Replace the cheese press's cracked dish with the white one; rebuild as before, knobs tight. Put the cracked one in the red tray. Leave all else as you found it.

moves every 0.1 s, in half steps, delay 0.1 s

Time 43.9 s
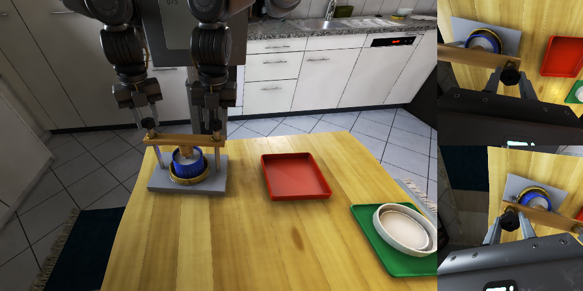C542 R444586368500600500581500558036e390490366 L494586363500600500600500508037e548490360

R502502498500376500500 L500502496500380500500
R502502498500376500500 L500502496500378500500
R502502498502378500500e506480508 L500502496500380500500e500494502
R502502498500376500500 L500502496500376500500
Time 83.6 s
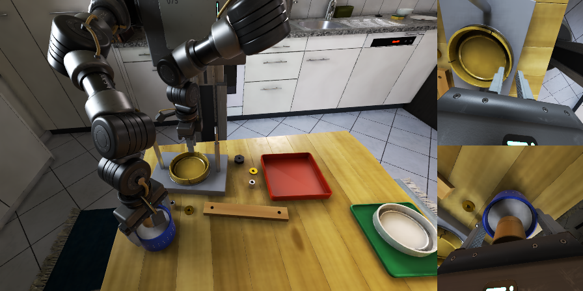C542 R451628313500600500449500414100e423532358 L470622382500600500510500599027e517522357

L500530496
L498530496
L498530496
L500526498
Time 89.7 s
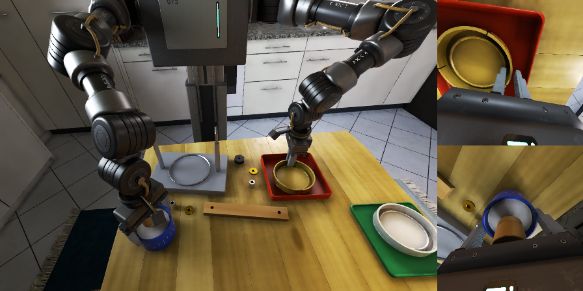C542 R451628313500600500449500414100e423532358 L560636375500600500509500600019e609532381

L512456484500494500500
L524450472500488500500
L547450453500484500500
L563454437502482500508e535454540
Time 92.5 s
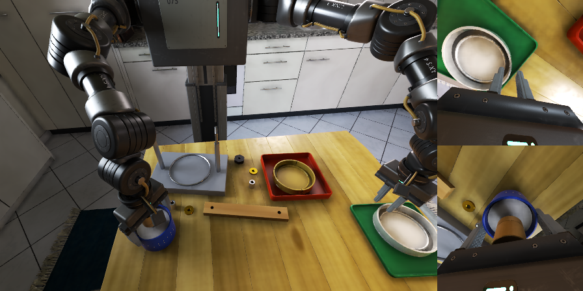C542 R451628313500600500449500414100e423532358 L613632327500600500459500591027e604533377

L502528494
L502518494
hold
hold
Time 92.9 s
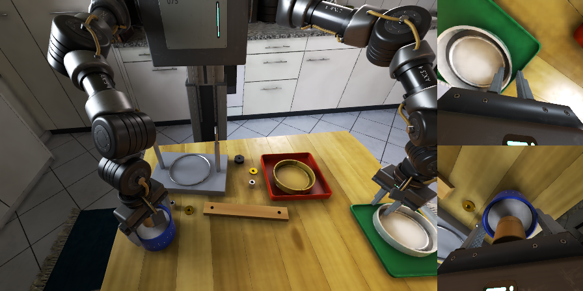C542 R451628313500600500449500414100e423532358 L613636327500600500459500591027e602536376

L502506494500500500474
hold
hold
L504504496
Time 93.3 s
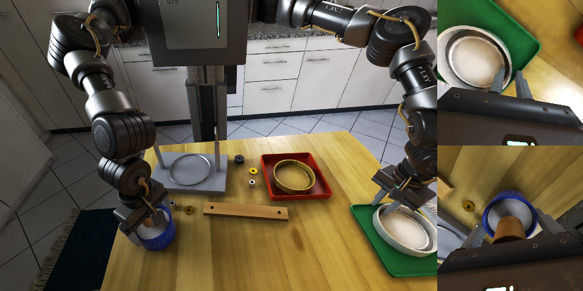C542 R451628313500600500449500414100e423532358 L613636327500600500459500591017e603536376

hold
hold
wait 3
L500488494
L494472496e536452524
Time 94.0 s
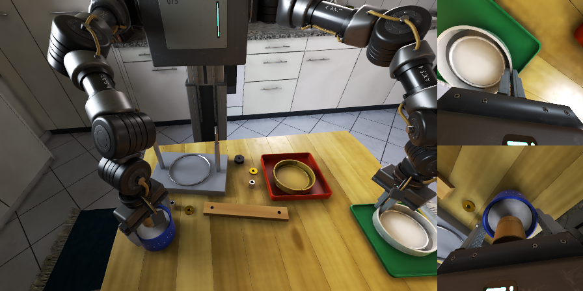C542 R451628313500600500449500414100e423532358 L613636327500600500459500591005e603536376

L474456502500502498500
L448452509500504498500
R500506494 L424446515500508500500
L410444519500508502500
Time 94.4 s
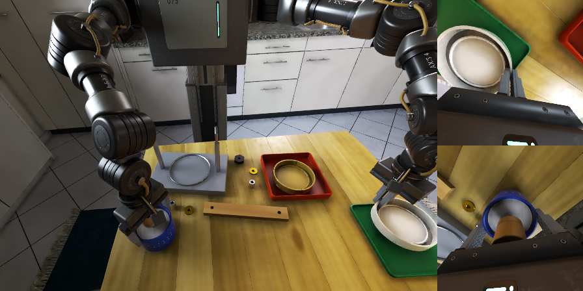C542 R451628313500600500449500414100e423532358 L606627329501600500460500592005e607527379

L402442523500508502500
L400442523500508500500
L400444523500510500500e512450514
L400446525500510500500
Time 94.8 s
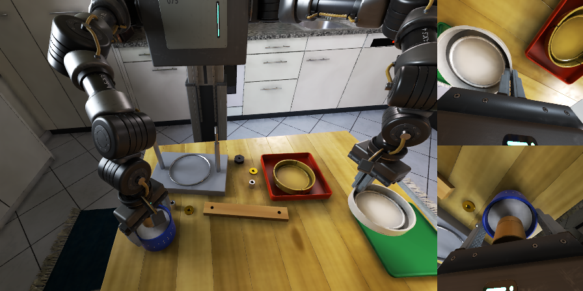C542 R451628313500600500449500414100e423532358 L587615334500600500466500594005e608519380

L398446527502508500500
L398446525502508500500
L398448525500508500500
L398450525500508502500e470446486
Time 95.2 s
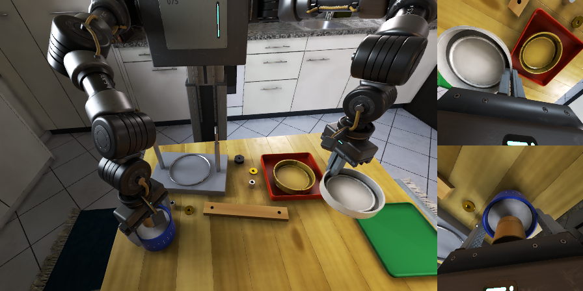C542 R451628313500600500449500414100e423532358 L567604339500600500471500596005e603513376

L398450527500508502500e462436483
L398452527502508500500e456442479
L396452529500510500500e446440479
L396452529500510500500e440432481
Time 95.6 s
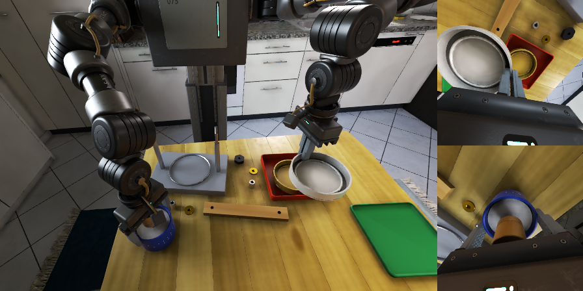C542 R451628313500600500449500414100e423532358 L550596345500600500476500597005e596505372

L394452529500508500500e436430483
L394456531500508500500e432444483
L396458531500508500500e432450485
L396460531500508502500e426452487
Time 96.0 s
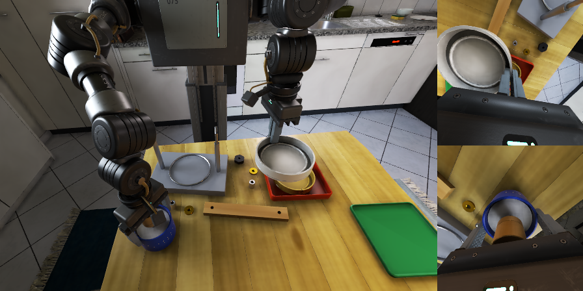C542 R451628313500600500449500414100e423532358 L527585352501600500482500598005e578494366

L394460533500508502500
L394464535500510500500
L393468537500510500500
L391472537500508500500
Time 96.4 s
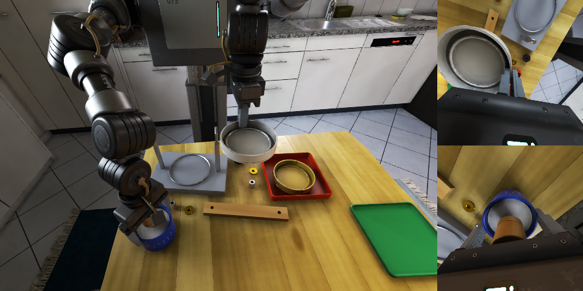C542 R451628313500600500449500414100e423532358 L506577359500600500488500599005e560487362

L391478541500508500500e400464503
L389486542500508500500e394468507
L395502545500508502500e394482509
L403518547498508502500e400496507
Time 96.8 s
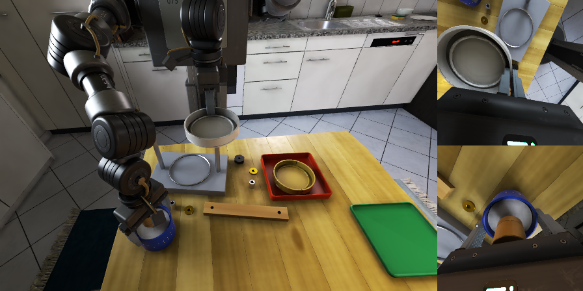C542 R451628313500600500449500414100e423532358 L488573367501600501493499600005e545484362

L419540545498508502500e406512505
L437562539500508500500e416528501
L462586531500508500500e434548493
L480604528500508500500e444564489
